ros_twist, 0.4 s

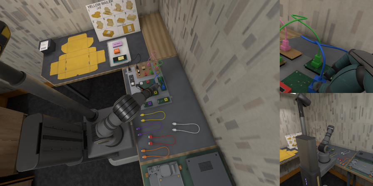R 410 290 38, 10 57 -82, 98 10 18, 0, tips 18 30 103, 13 49 106, 6 38 52. Base. Camera 312 -133 903, -2 41 -91, 97 -22 -12

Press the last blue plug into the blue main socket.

twist: {linear: {x: -0.005, y: -0.036, z: 0.031}, angular: {x: 0.00, y: 0.00, z: 0.00}}
gripper: {position: 0.008}
thumb: {thumb_x: -0.002, thumb_y: -0.017, thumb_z: 0.001}
index: {index_x: -0.001, index_y: 0.021, index_z: 0.000}
middle: {middle_x: 0.000, middle_y: 0.000, middle_z: 0.000}
cmd_vel: {linear: {x: 0.000, y: 0.000}, angular: {z: 0.000}}
